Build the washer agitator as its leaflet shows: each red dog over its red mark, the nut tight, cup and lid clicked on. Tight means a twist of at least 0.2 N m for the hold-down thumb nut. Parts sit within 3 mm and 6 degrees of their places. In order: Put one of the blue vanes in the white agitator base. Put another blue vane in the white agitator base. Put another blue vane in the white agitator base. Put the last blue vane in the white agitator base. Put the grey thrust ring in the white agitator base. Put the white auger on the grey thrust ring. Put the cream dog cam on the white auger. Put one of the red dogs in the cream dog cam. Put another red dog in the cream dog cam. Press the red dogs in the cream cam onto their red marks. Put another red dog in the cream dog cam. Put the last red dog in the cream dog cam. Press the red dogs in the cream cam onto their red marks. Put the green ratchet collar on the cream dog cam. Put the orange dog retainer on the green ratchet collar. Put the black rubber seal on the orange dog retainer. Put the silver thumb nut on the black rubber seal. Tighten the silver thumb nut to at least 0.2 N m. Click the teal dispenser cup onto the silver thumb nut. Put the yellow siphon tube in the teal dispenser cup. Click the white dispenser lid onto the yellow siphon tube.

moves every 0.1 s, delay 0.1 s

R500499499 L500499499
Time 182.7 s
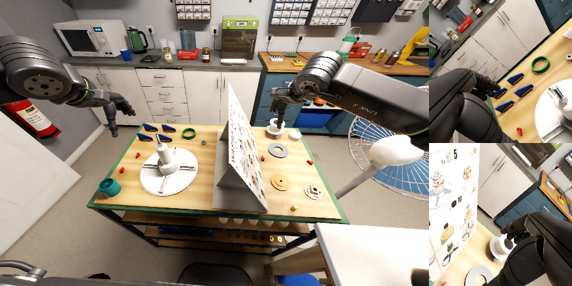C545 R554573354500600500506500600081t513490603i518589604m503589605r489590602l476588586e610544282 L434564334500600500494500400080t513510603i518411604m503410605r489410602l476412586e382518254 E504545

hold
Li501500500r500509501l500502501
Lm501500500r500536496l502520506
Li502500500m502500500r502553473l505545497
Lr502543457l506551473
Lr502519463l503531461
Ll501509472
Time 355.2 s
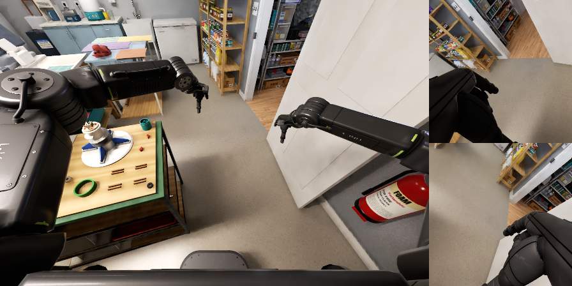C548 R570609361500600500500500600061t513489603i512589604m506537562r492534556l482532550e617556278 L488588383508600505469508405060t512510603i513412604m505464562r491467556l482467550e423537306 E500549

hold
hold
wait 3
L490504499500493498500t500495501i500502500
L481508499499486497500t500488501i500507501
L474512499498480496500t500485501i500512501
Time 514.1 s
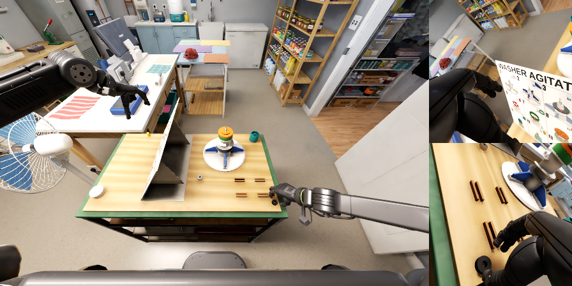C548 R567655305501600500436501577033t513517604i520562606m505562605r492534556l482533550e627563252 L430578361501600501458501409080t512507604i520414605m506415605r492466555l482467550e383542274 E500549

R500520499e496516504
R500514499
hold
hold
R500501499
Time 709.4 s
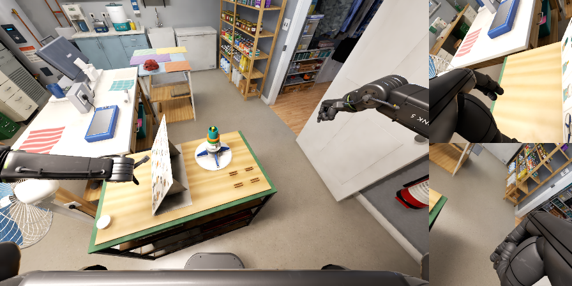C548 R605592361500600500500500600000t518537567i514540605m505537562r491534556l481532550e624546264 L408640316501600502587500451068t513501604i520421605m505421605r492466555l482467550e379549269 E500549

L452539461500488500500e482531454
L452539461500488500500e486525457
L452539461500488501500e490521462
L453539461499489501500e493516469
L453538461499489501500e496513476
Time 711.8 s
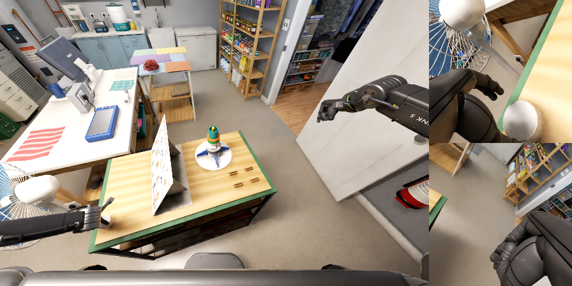C548 R605592361500600500500500600000t518537567i514540605m505537562r491534556l481532550e624546264 L374673289500600500597500477068t513501604i520421605m505421605r492466555l482467550e374566250 E500549

L501511502500499500500
L501517501
L501521500
L500520499
L500514499e505513506
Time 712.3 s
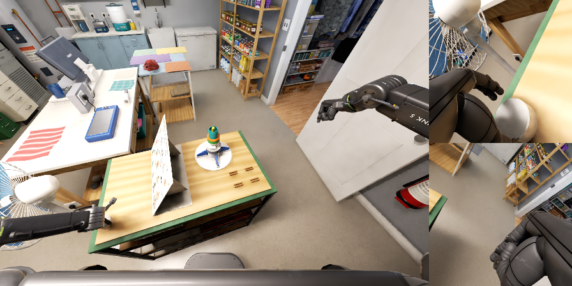C548 R605592361500600500500500600000t518537567i514540605m505537562r491534556l481532550e624546264 L375679290500600500598500478068t513501604i520421605m505421605r492466555l482467550e376571254 E500549

Le502507500
hold
hold
L500500499
hold
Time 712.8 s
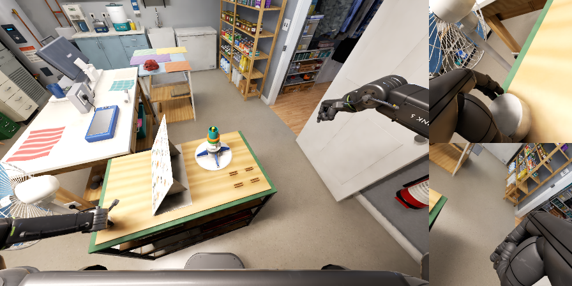C548 R605592361500600500500500600000t518537567i514540605m505537562r491534556l481532550e624546264 L374681290500600500598500478068t513501604i520421605m505421605r492466555l482467550e376572254 E500549

Lt500494500i500505500m500506500
Lt500488500i500511500m500511500
Lt500488500i500511500m500512500
Lt500489500i500511500m500511500
Lt500492500i500501500m500502500
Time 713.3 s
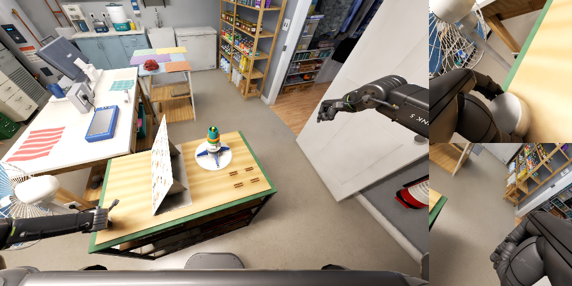C548 R605592361500600500500500600000t518537567i514540605m505537562r491534556l481532550e624546264 L375681290500600500598500478050t513493605i520430606m505430606r492466555l482467550e376573254 E500549

Lt501478497i499506499m500507498r500500498l501499498
Lt503466492i499512498m499513496
Li499515498m499515496r500500497
Lt503467491i498519497m500519495l500500498
Lm500520495r500500498
Lr500500498l500500498
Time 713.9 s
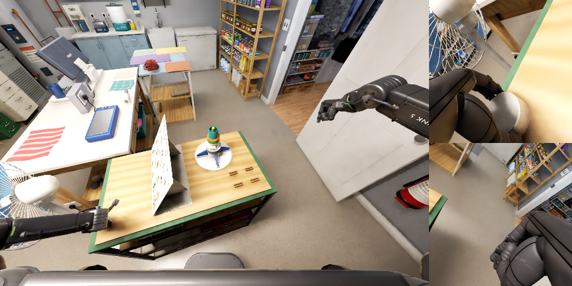C548 R605592361500600500500500600000t518537567i514540605m505537562r491534556l481532550e624546264 L375681290500600500598500478048t513490604i520430605m505430605r492466551l482467546e376573254 E500549

Lm500519495r500500498l500500498
hold
Lt502466491r500500498l500499498
hold
L501497500
L503486504500502500500r500499499l500499499
L507472510500503500500
L513458518500506500500
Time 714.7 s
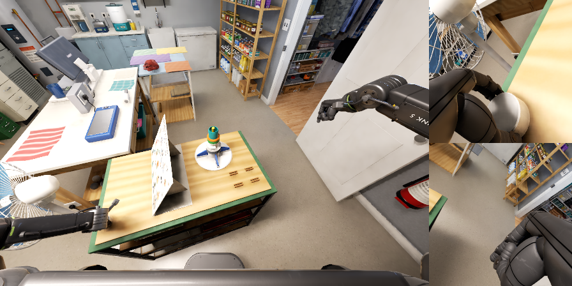C548 R605592361500600500500500600000t518537567i514540605m505537562r491534556l481532550e624546264 L375679290500600500597500477048t512490605i520430605m505430605r492466548l482465543e376570253 E500549

L519449526500508500500
L523444531500510500500t503466491r499499499
L525442534500511500500
L526441535500511500500
L525440535500511500500
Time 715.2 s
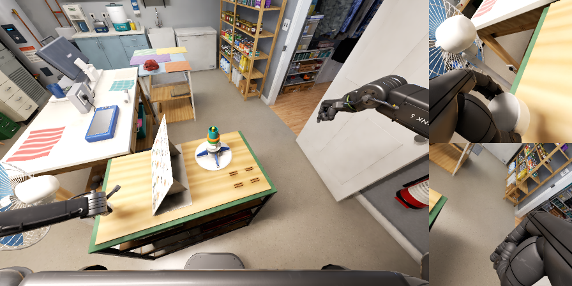C548 R605592361500600500500500600000t518537567i514540605m505537562r491534556l481532550e624546265 L383659302500600500594500466048t513490605i520430605m505430605r491465547l482465543e373563249 E500549

L525440536500511500500
L525440535500511500500
L523445532500511500500
L521451529500510500500e501488513
L520455527500509500500e502482519
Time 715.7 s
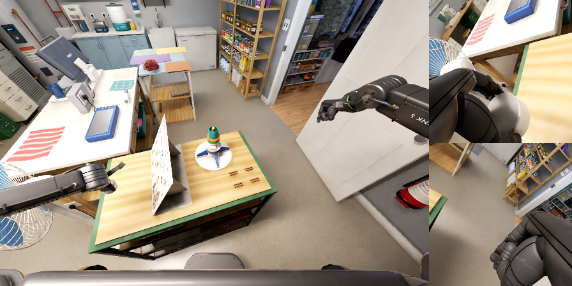C548 R605592361500600500500500600000t518537567i514540605m505537562r491534556l481532550e624546264 L393635316500600500588500452048t513490605i520430605m505430605r491465547l482465543e373558250 E500549

Re498499501 L521453528500509500500e505470525
L521448530500509500500e507464526
Re500501501 L522443532500510501500e509461526
L524442534500510501500e512461528
L530450536500511501500e517464534
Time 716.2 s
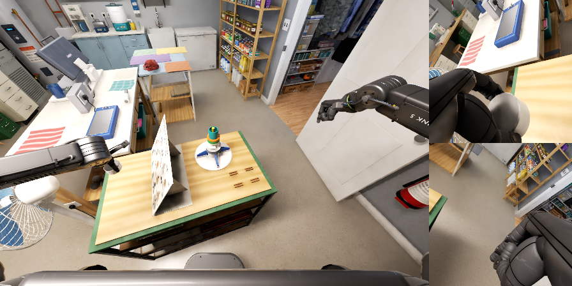C548 R605592361500600500500500600000t518537567i514540605m505537562r491534556l481532550e624546264 L402616328500600499581500441048t513490605i520430605m505430605r491465547l482465543e375546260 E500549

L537461538500511500500
L546475541500511500500
L552487543500511500500
L557495544500511500500e541485555
L559499544501511500500e544488552
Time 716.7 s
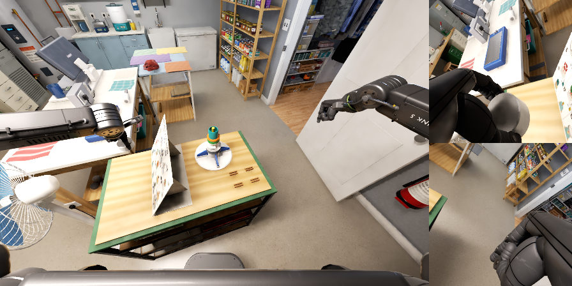C548 R605592361500600500500500600000t518537567i514540605m505537562r491534556l481532550e624546264 L418604345499600499571500430048t513490605i520430605m505430605r491465547l482465543e387535278 E500549

L559499544501511499500e547492549
L559499544501512499500e548497545
L559500543501512499500e550501542
L559500543501511499500
L560502541501511499500
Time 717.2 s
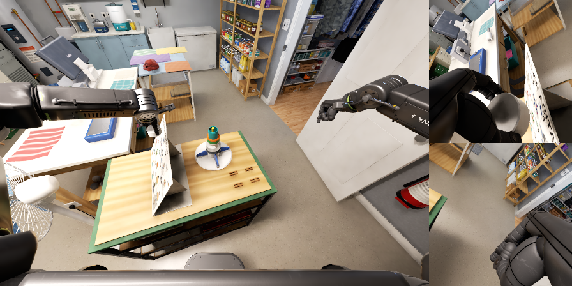C548 R605592360500600500500500600000t518537567i514540605m505537562r491534556l481532550e624546264 L442603363499600499559500419048t513490605i520430605m505430605r491465547l482465543e406533296 E500549

L561505538501511499500
L563510531501512500500e555515528
L565515525501512500500e556517524
L566518521501511500500e559520521
L567519519501511499500e558525517
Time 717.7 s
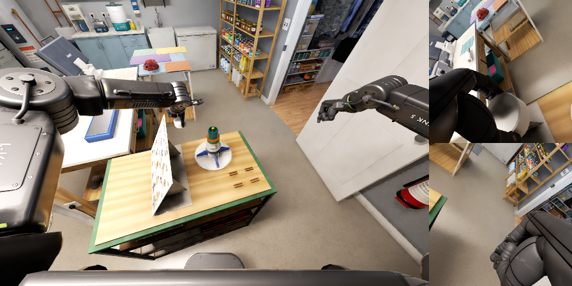C548 R605592360500600500500500600000t518537567i514540605m505537562r491534556l481532550e624546263 L467607377498600498546499411048t513490605i520430605m505430605r491465547l482465543e428539307 E500549

L567520518501511499500e561527513
L566521518502511499500e563530509
L557523515502510500500
L546524512502508500500
L528519506
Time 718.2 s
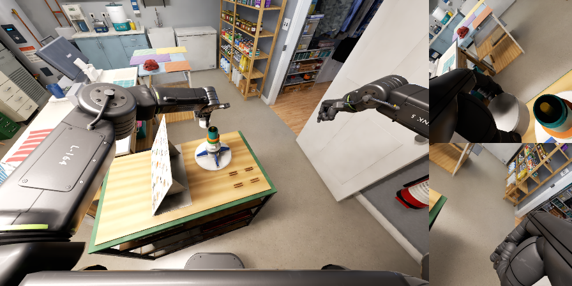C548 R605592360500600500500500600000t518537567i514540605m505537562r491534556l481532550e623546263 L493615385498600499532500405048t513490605i520430605m505430605r491465547l482465543e451550311 E500549

L513511502501502499500
hold
hold
L498500499
hold
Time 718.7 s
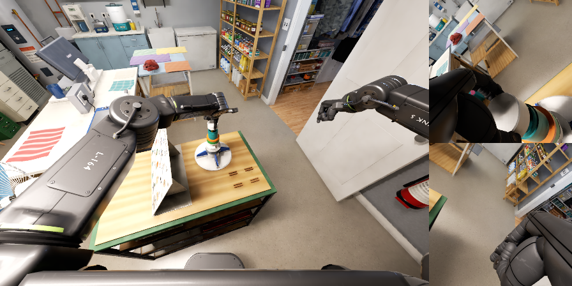C548 R605592360500600500500500600000t518537567i514540605m505537562r491534556l481532550e624546264 L498619387499600500530500404048t513490605i520430605m505430605r491465547l482465543e455553311 E500549

hold
hold
hold
hold
L497499497
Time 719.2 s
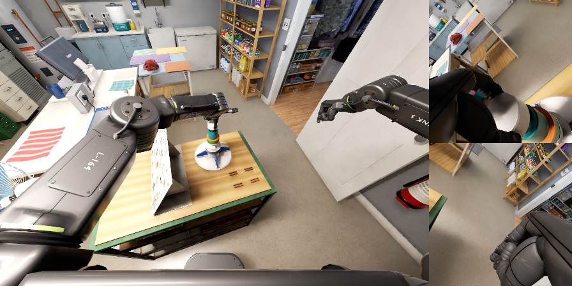C548 R605592360500600500500500600000t518537567i514540605m505537562r491534556l481532550e623546264 L498619387499600500530500404048t513490605i520430605m505430605r491465547l482465543e455553311 E500549

L496499497
hold
hold
hold
hold
L499499500e504508500
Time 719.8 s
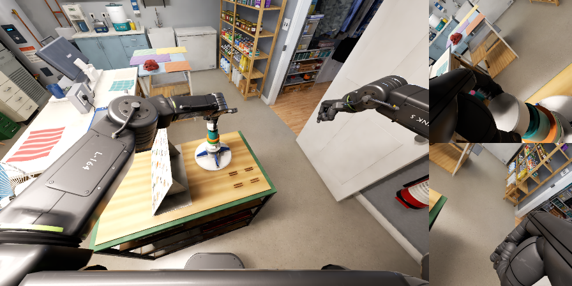C548 R605592360500600500500500600000t518537567i514540605m505537562r491534556l481532550e623546264 L498619387499600500530500404048t513490605i520430605m505430605r491465547l482465543e454553311 E500549

L500500501499500500500e506512499
L500501502
L500503501
L500507500499500500500
L500511499e507516497
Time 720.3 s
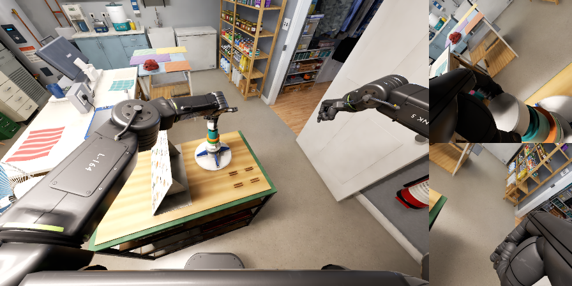C548 R605592360500600500500500600000t518537567i514540605m505537562r491534556l481532550e623546264 L498620388499600498530499404048t513490605i520430605m505430605r491465547l482465543e456556310 E500549

L499515499e509519498
L498517498e506520497
L498515498e506516497
L498513498e505515497
L498511498e507513498
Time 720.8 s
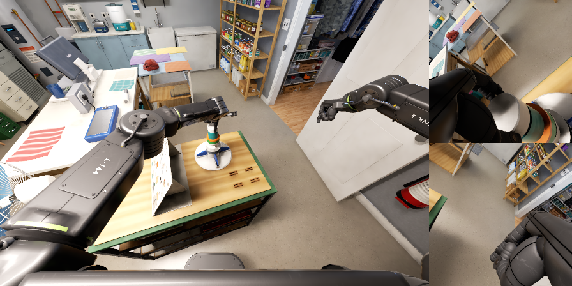C548 R605592360500600500500500600000t518537567i514540605m505537562r491534556l481532550e623546264 L498627388499600498530498404048t513490605i520430605m505430605r491465547l482465543e457562310 E500549

L499509498e506512497
hold
hold
hold
hold
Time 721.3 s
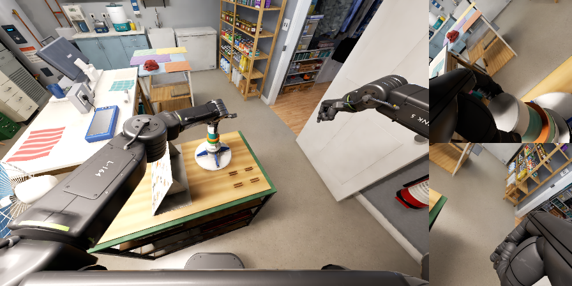C548 R605592361500600500500500600000t518537567i514540605m505537562r491534556l481532550e623546264 L498627389499600499530499405047t512490605i520430605m505430605r491465547l482465543e458564310 E500549

L499503498t504469492i498516498m500516496r500499500
L499500498t503476496i498512500m500513498
L499498497t503481497i498509499m500510498e501504500
L499497497t502485498i499508500m500508499e499505499
L499496498t502488499i499507500m500507499e501505499
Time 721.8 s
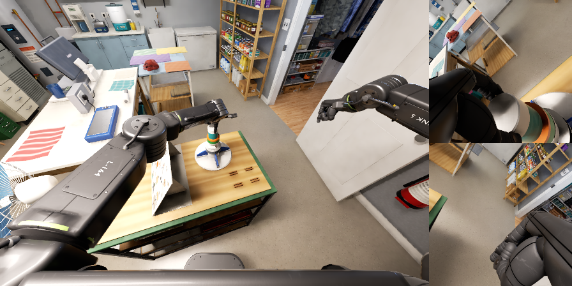C548 R605592360500600500500500600000t518537567i514540605m505537562r491534556l481532550e624546264 L498627388498600498529499404049t513491604i520430605m505430605r491464547l482465543e457565309 E500549

L499495497500500500500t502490499i499506500e501504499
L499495497t502490499i499505500m501506499
Lt501491499
Lt501492500i499504500m501505500r500500501l500501501
Lr500501501
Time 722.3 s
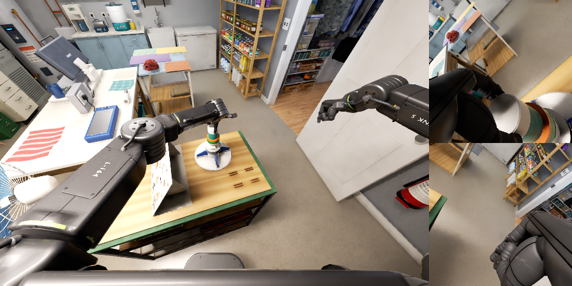C549 R605592360500600500500500600000t518537567i514540605m505537562r491534556l481532550e624546263 L498627388498600498529499404050t513492605i520429606m506429606r491464548l481465543e457566309 E500549

Lt501493500m500505499r500501502l501501502
hold
Lt501485498i499508499m500509498
Lt502473494i499514498m500515496
Lt503462489i499520497m500520494r500500499l500500499
hold
L499498498m499521494r500499498
L499500498l500499499
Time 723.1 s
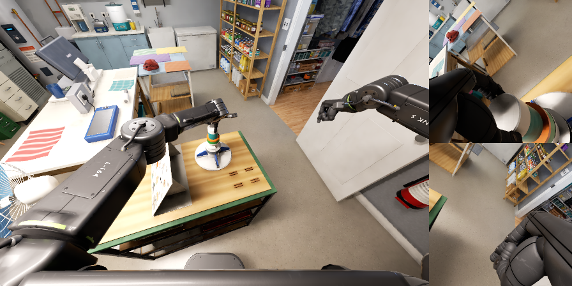C549 R605592360500600500500500600000t518537567i514540605m505537562r491534556l481532550e624546263 L498627388498600498530499404047t514490605i521430606m505430605r491464548l482466544e457566309 E500549

L499502498
L498505498e505509497
L498507498e506511497
L498509498
L498509498
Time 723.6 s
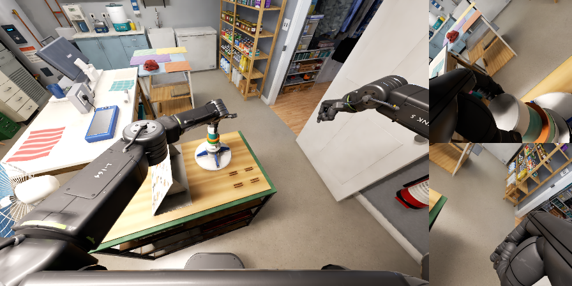C548 R605592361500600500500500600000t518537567i514540605m505537562r491534556l481532550e624546264 L498628389498600499529499404047t513490605i520430605m505430605r491464548l482465543e458568309 E500549

L498509498
hold
Lt502465490m501520495r500500499
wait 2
L499506498
L499504498
L499502498i498518497m499519495
L498501498
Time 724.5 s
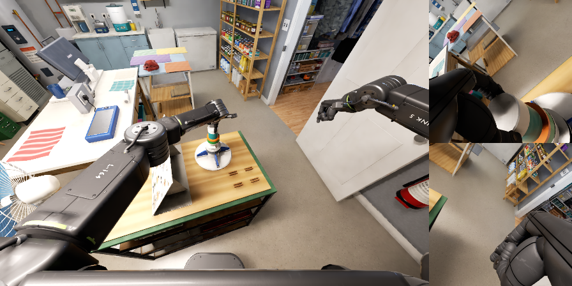C548 R605592361500600500500500600000t518537567i514540605m505537562r491534556l481532550e623546265 L499627389498600499530499405047t513490605i521431605m506430605r492464547l482465543e458568309 E500549

L498500498
hold
hold
hold
Lt501481497i499509499m500510498
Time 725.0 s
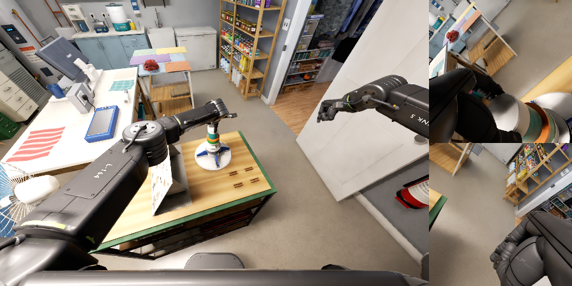C548 R605592360500600500500500600000t518537567i514540605m505537562r491534556l481532550e623546264 L498627388498600498530499404048t513491604i520430605m505430605r492464547l482465543e457568309 E500549

Lt499500500i500501500m500501500
Lt500501500i500499500m500499500
Lt500501500i500499500m500499500
Lt500501500i500498500m500498500
Lt500502500i500497500m500497500
Lt500509499i500492500m500492500r500501503l500501502
Lt500509500i500491500m500491500
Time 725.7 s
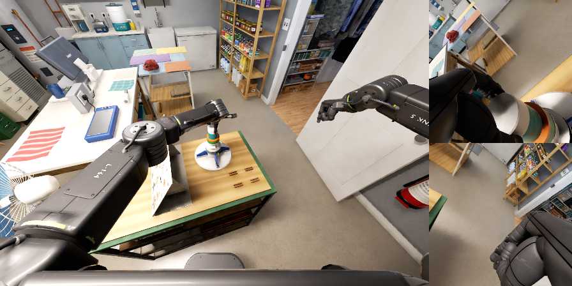C548 R605592360500600500500500600000t518537567i514540605m505537562r491534556l481532550e623546264 L498628388498600498529499404059t513496604i521425605m505424605r492464548l482465544e457568309 E500549

Lt500506500i499495500m500495500r500502504l501502505
Li499499500m500499500r500501504l500500503
Lm500501500r500500503l500500503
Lt500499500i500501500r500499503
L499497498r500500502
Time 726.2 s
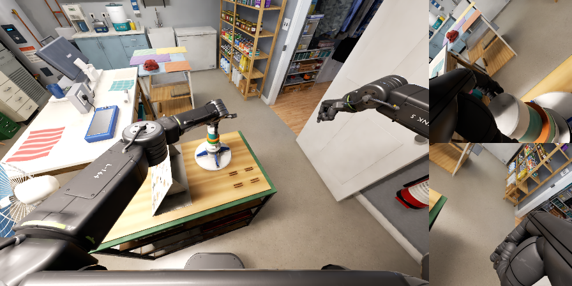C548 R605592360500600500500500600000t518537567i514540605m505537562r491534556l481532550e623546264 L498628388498600498529499404069t513501604i520420605m505420605r492465554l482466549e457568309 E500549

L499492497
L497484496l501500501
L493474493r500500501
L484466487
L474460479l500501501e452475504
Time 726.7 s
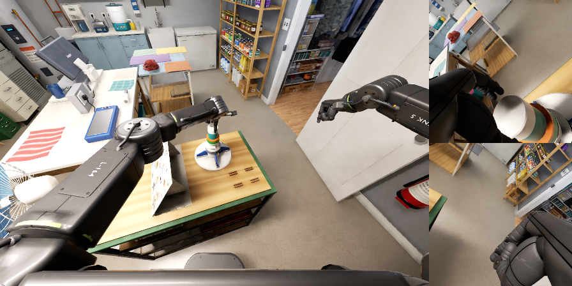C548 R605592360500600500500500600000t518537567i514540605m505537562r491534556l481532550e623546263 L497621387498600498529499404068t513501604i520421605m505420605r492466555l482466550e451565310 E500549

L465458472e445463503
Re499502502 L460459467e443451498
L457460464e446444492
L456460463e450441486
L456461463e456440481
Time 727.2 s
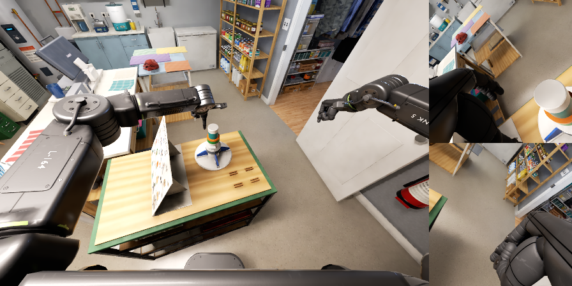C548 R605592360500600500500500600000t518537567i514540605m505537562r491534556l481532550e624546264 L483604375498600500529500404068t513501604i520421605m505420605r492466555l482467550e428546308 E500549

L456461463e460439475
L463467469e471450477
L475479479e483468484
hold
hold
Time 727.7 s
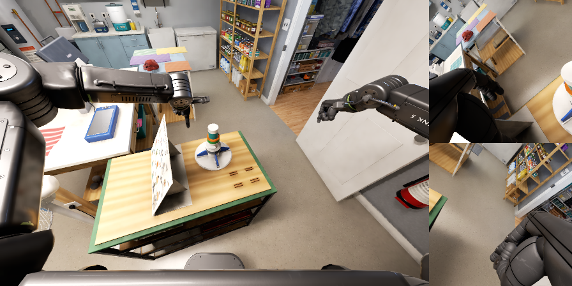C548 R605592361500600500500500600000t518537567i514540605m505537562r491534556l481532550e624546264 L470593365499600499529499404068t513501604i520421605m505420605r492466555l482467550e417529301 E500549

L498499498
hold
hold
hold
hold
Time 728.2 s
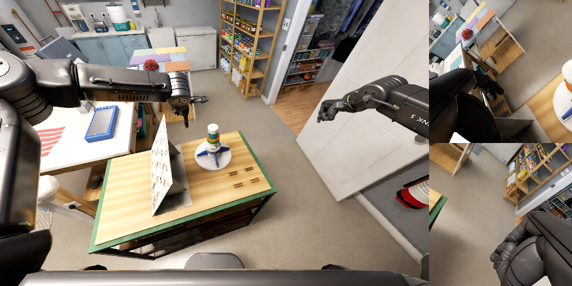C548 R605592360500600500500500600000t518537567i514540605m505537562r491534556l481532550e624546264 L470593364498600498530499404068t513501604i520421605m505420605r492466555l482467550e416528300 E500549

hold
hold
hold
hold
hold
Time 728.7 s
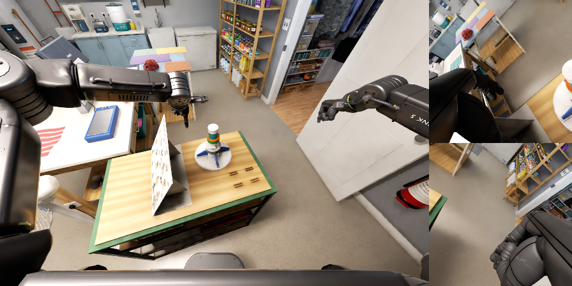C548 R605592360500600500500500600000t518537567i514540605m505537562r491534556l481532550e624546264 L470593364498600498530499404068t513501604i520421605m505420605r492466555l482467550e417528300 E500549

hold
hold
hold
hold
hold
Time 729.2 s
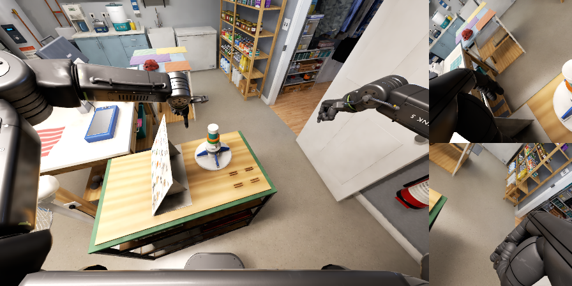C548 R605592360500600500500500600000t518537567i514540605m505537562r491534556l481532550e624546264 L470593364498600498530499404068t513501604i520421605m505420605r492466555l482467550e417528301 E500549

done
